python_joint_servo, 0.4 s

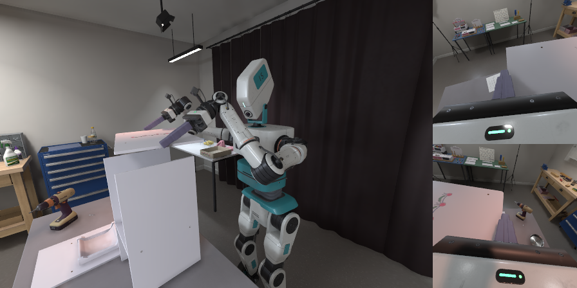R joints 101 48 -59 104 55 -92 -132, 610 -271 583, 86 -8 -50, -7 -100 4, 0. L joints 88 24 -42 101 35 -106 -136, 620 163 580, 87 3 -50, 2 -100 -3, 0. Torso joints 401. Base. Camera 752 760 703, -47 -85 -22, -87 49 -3
right.servo_j([1.760, 0.839, -1.037, 1.819, 0.963, -1.608, -2.304])
right.gripper.move(0.000)
left.servo_j([1.537, 0.411, -0.735, 1.756, 0.614, -1.854, -2.382])
left.gripper.move(0.000)
torso.move(0.401)
base.move(0.000, 0.000, 0.000)

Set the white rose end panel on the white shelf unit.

right.servo_j([1.754, 0.830, -1.020, 1.838, 0.995, -1.570, -2.296])
left.servo_j([1.531, 0.394, -0.720, 1.773, 0.643, -1.823, -2.375])
base.move(0.003, 0.000, 0.013)
